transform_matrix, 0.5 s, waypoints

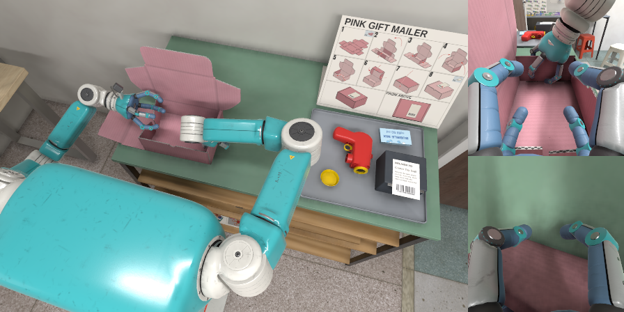R 451 -81 849, 47 -16 -87, -68 56 -47, 52, tips 0 -31 123, 30 0 123, 0 35 122, -29 0 123. L 423 115 941, 4 -99 -11, -71 -10 70, 71, tips 0 42 123, 42 0 123, 0 -43 123, -41 0 123. Base. Camera -16 -289 1723, 42 15 -90, 29 -96 -2
right matrix: -0.561 -0.678 0.474 0.451 -0.812 0.563 -0.155 -0.081 -0.162 -0.472 -0.867 0.849; gripper: 0.052; thumb: 0.000 -0.031 0.123; index: 0.030 0.000 0.123; middle: 0.000 0.035 0.122; ring: -0.029 0.000 0.123
left matrix: 0.706 -0.708 0.037 0.423 -0.053 -0.105 -0.993 0.115 0.707 0.699 -0.112 0.941; gripper: 0.071; thumb: 0.000 0.042 0.123; index: 0.042 0.000 0.123; middle: 0.000 -0.043 0.123; ring: -0.041 0.000 0.123
base: 0.000 0.000 0.000

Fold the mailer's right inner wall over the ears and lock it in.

right matrix: -0.570 -0.661 0.488 0.453 -0.808 0.560 -0.186 -0.083 -0.150 -0.500 -0.853 0.829; gripper: 0.054; index: 0.031 0.000 0.123; middle: 0.000 0.037 0.124; ring: -0.030 0.000 0.123
left matrix: 0.715 -0.698 0.033 0.424 -0.047 -0.096 -0.994 0.115 0.698 0.709 -0.101 0.934; gripper: 0.075; thumb: 0.000 0.041 0.123; middle: 0.000 -0.045 0.123; ring: -0.045 0.000 0.123
